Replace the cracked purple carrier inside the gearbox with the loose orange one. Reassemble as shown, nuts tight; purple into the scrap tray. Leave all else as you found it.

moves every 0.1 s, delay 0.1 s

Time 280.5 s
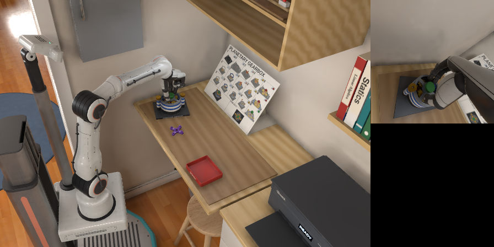C541 R483784626505600501532498595049t521531677i534601678m509602678r486558588l469556580e414710509

Rr500500503l501500502
R500496499r500500503l500500503
R500488499
R500481496
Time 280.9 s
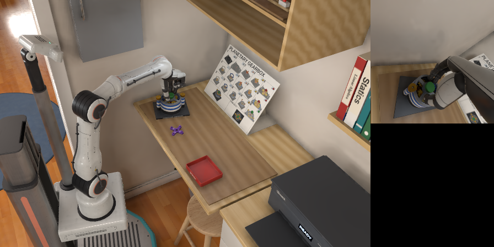C541 R483784626505600501532498595049t521531677i534601678m509602678r486558592l470556583e414710509

R501480489499500502500
R503485485499500503500
R504496485500500503500
R502504488
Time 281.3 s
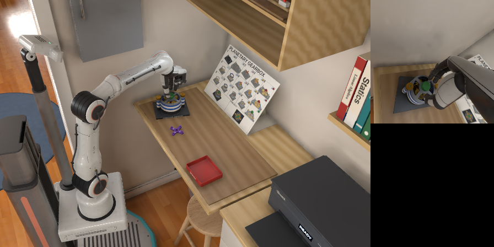C541 R484776622503600500532499595049t521531677i534601678m509602678r486558593l469556584e413710507

R501504494499500501500
hold
hold
Ri499502500m500500499
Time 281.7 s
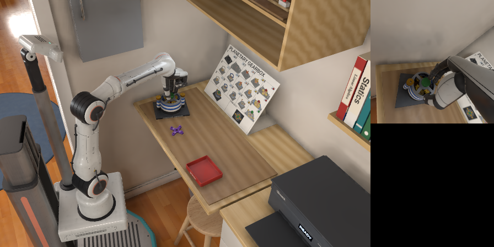C541 R485777619501600500532500595049t521531677i534601678m509602678r486558593l469556584e413709506

Rt500492502i498511503m499490493
Rt500476503i495526503m498473474
Rt500463500i494538499m499462447
Rt501465497i490533496m501475446
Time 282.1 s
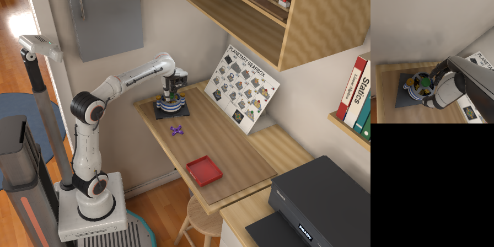C541 R485777619501600499532500595065t521515680i531621681m507581660r486558593l469556584e413710507

Rt500476496i492520496m502490459
Rt500489497m501499482
Rm500498491
Rm500499496
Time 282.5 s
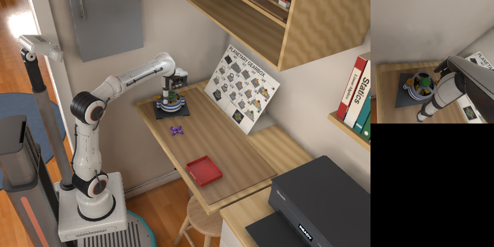C541 R485777619501600499532500595099t521484675i522648676m509562609r486558593l469556584e413710507

R500499496t500508502i500496501
R502498489500502500500t500514502i500491502
R504498479500504501500t500514501i500487501
R506501468500505500500i499493499
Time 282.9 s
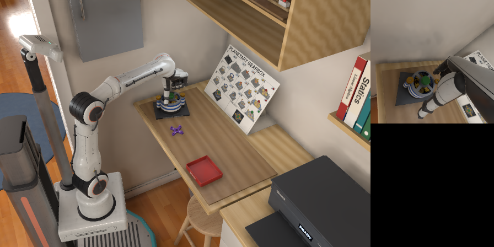C541 R485777616500600499534500594084t521494677i522636680m509562606r486558593l469556584e412709505

R507506460500507500500i499496498
R508511457500508500500i500494499
R508517458500507500500t500486498i500489500
R507524460499506500500i500489500
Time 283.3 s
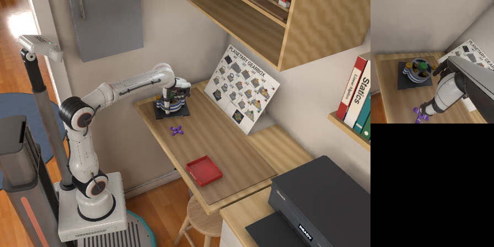C541 R489781599500600501543499590073t521500677i521628678m509562606r486558593l469556584e406708497

R506528465499506500500t500493500i500498500
R506529470499505500500t500516501i500496500m500500498r500500499l501500499
R504526477499504500500t500504501i500499500m500500499r500500501l501500500
R502520486t500503499i500496500m500500501
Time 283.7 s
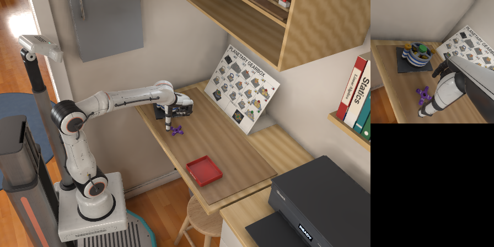C541 R491793585500600501551499586071t521498678i521620678m509562605r486558593l470556584e400708491

R501514493499501499500t500502499i500496500m500500501
Rt500508499
R500501499499500500500t500510500
Rt500510500
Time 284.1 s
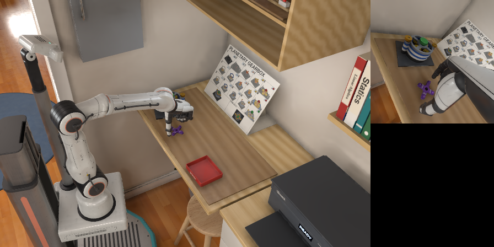C541 R492798582500600500552500585065t521502677i521616678m509562606r486557594l470556584e399708491

Rt500511500
Rt500510500
Rt501512500i502485499m500500498r500500498l500500499
Rt502528497i503469495m500499495r500500496l500500496
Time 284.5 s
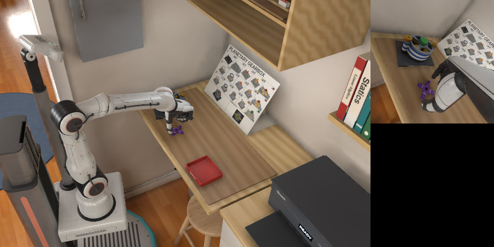C541 R492798582500600499552500585052t521515677i521615678m509562606r486557594l470556584e399708491

Rt500501500i500503500m500500501r500499500l500500501
R499504500t499493500m500500502r500500502
R499509500500501500500
R500511500
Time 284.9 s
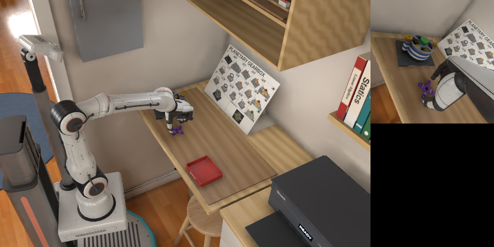C541 R492800582500600499552501585045t521520677i522613678m509561605r486557594l470556585e399708491

R500508500
R499505499
hold
hold
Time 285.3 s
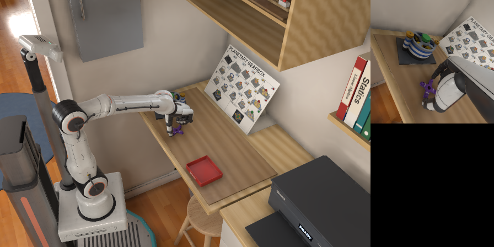C541 R491803583500600499553501585049t521517677i522615678m509562605r486557594l470556585e400708492

hold
Rt500508500i500495500
hold
Ri500495500
Rt500504500i500495500
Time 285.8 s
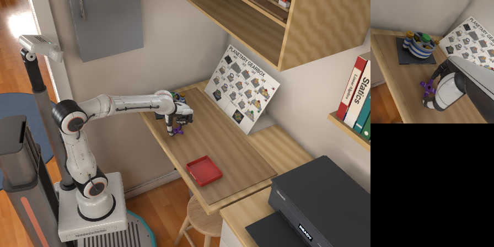C541 R491803583500600499553501585041t521524677i521611678m509562605r486557594l470556585e400708492

Rt500501500i500497500r500500499l500500499
Rt500505499i500494499m500500497r500500497l500500497
Rt501509499i501492499m500499495r500500496l501500496
Rr500500496l501501496
Rt501510499i501491499m500500495r500500496l501501496
Rm500500495r500500496l501501497
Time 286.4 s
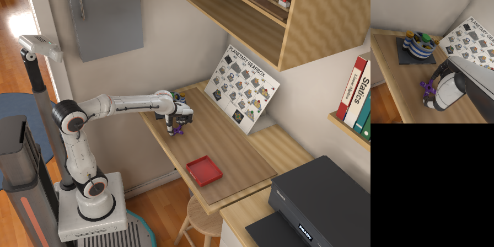C541 R491803583500600499553501585039t521525677i522609678m509561600r486557590l470556580e400708492

Rr500500496l501501497
Rm500500496r499501496l500501497
Rm500500496r499501496l500501497
R501495498500501500500m500500496r499501496l500501497
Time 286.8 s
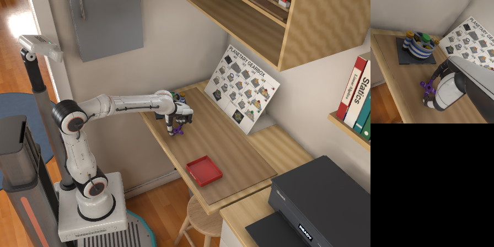C541 R491803583500600499553501585039t521525677i522609678m509561596r486558585l470558577e400708492

R503487494500503500500m500501496r500501496l500501497
R506483487500507500500
R510487478500512500500m500502498r500502498l500501498
R513493471500516500500
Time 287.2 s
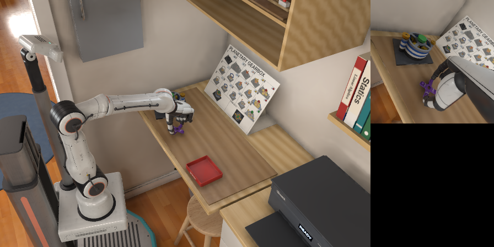C541 R493799580500600499557501582039t521525677i522609678m509562590r486559581l469559573e398708490

R514496468500518500500
R515497467500518500500t500509499m500501499r499502499
R515496467499518499500
R515496466498519499500
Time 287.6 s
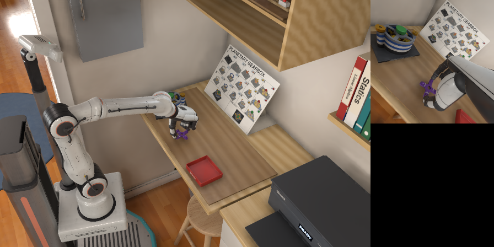C541 R499797567499600501577500564040t521525677i522609678m509563589r486560580l469560572e392709487

R515496467499519500500
R515497467499518500500
R515497467498518499500
R515497467498518499500
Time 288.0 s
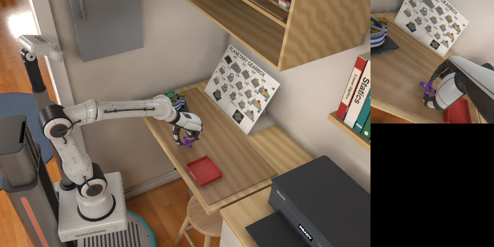C541 R506795552499600501592500540040t521525677i522609678m509564589r485561579l469560572e388710487

R515497467498518500500
R515497467498519500500
R516497467498519499500
R515497467499518499500
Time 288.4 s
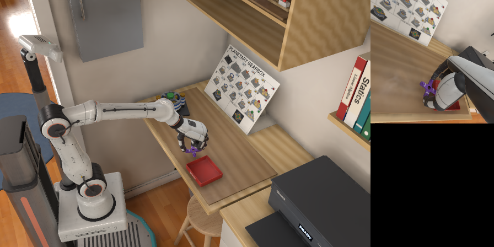C541 R512794538499600501599501512040t521525677i522609678m509564589r485561579l469560572e388710487

R515497467499518500500
R515497468498518500500
R515498470498518500500
R512501474498515500500
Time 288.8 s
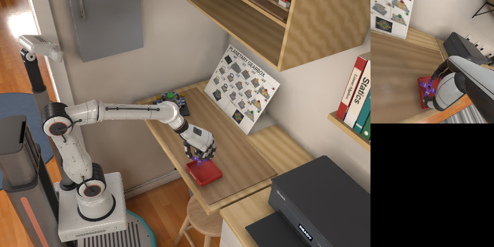C541 R519793524500600501599500484040t521525677i522609678m509564589r485561579l469560572e390709490

R508507482498510500500
R504508491499505499500
R502505496
hold
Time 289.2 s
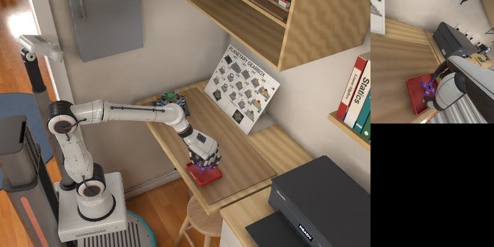C541 R523795515500600500595500468040t521525677i522609678m509564589r485561579l469560572e394709491

R499499500499500500500
hold
hold
R500507499
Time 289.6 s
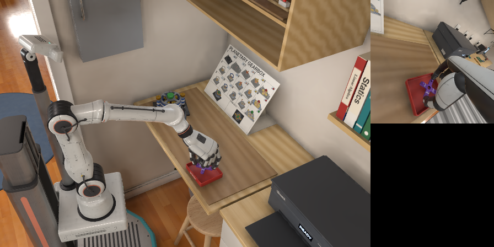C541 R523795515500600499595500468040t521525677i522609678m509564589r485561579l469560572e394709491

R500514500
R499517500
R499514500
R499508500
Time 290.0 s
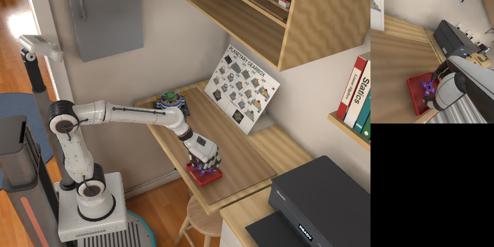C541 R523800515500600499595500468040t521525677i522609678m509564589r485561579l469560572e395708492

hold
hold
Rt500507499i500493499
Rt500502500i500498500
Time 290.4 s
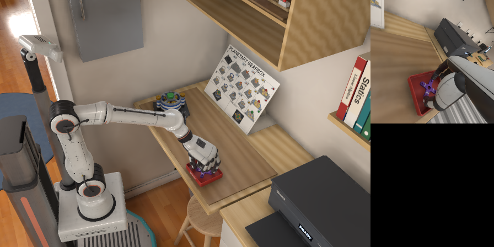C541 R523802516500600499595500468040t521525677i522609678m509564589r485561579l469560572e395708492

Rt500499500i500501500
Rt500499500i500501500
Rt500498500i500502500
Rt500498500i500502500
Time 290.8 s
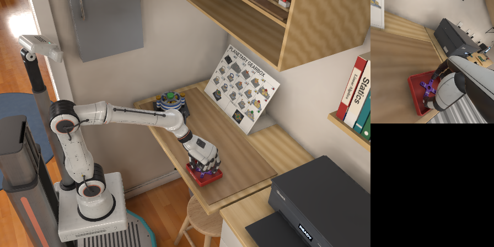C541 R523802515500600499595500468043t521523677i521611678m509564589r485561579l469560572e395708492

Rt500497500i500503500
Rt500497500i500501500m500499505r500498503l501498503
Rt500498500m500498510r500499505l500498505
Rm500498512r501497510l500497508
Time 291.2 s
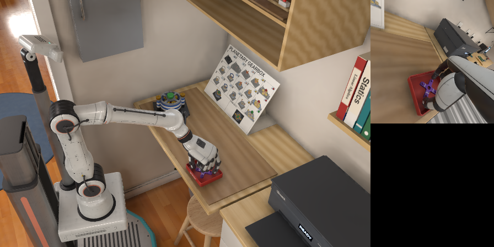C541 R523802515500600499595500468046t521520677i521613678m509563594r486560582l469558575e395708492

R500498499m500499510l500499505
R500491499m500500506r500500505l500500504
R499483500m500500504r500500503l501500502
R494474499r500500503l501500502
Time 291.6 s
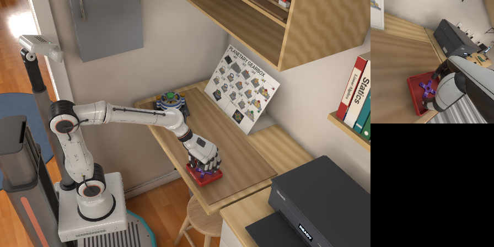C541 R523799515500600499595500468046t521520677i521613678m509562604r486558590l469557580e395708492

R487467497t500501500l501500502
R478463496r500499502l500500502
R472465495l500499502
R469465494
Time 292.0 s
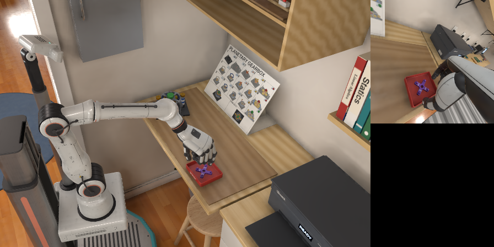C541 R514783514501600499595499468045t521520677i521613678m509561605r486557593l469557583e383711488

R470468494l501499501
R479478496
R492492499
R499499500
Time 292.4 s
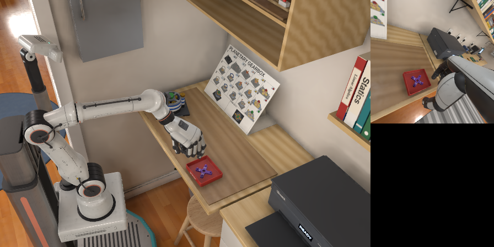C541 R505774512501600499595499468045t521520677i521613678m509561605r486557593l470556584e374713484

hold
hold
hold
hold
R500501500
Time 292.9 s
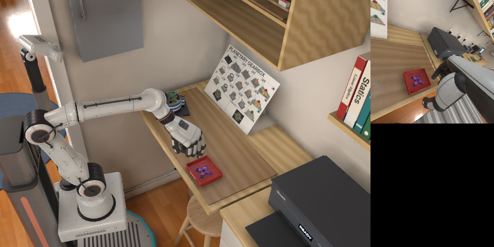C541 R505774512500600499595500468045t521520677i521613678m509561605r486557593l470556584e375713484

hold
hold
hold
hold
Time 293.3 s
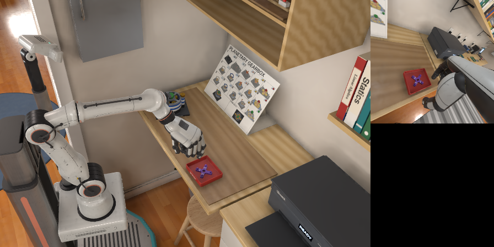C541 R505774513500600499595500468045t521520677i521613678m509561605r486557593l470556584e375713484

hold
hold
hold
hold
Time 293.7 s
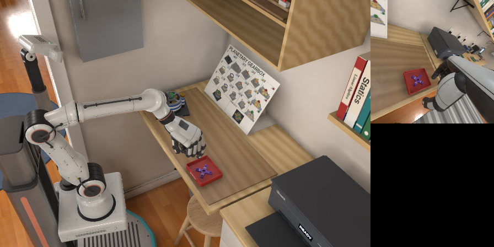C541 R505774513500600499595500468045t521520677i521613678m509561605r486557593l470556584e375713484

hold
hold
hold
hold
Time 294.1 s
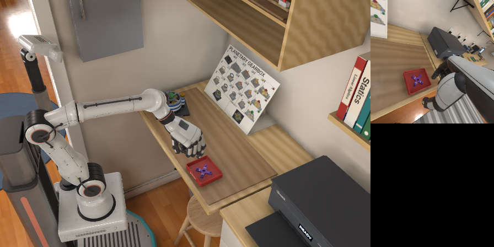C541 R505774513500600499595500468045t521520677i521613678m509561605r486557593l470556584e375713484

done
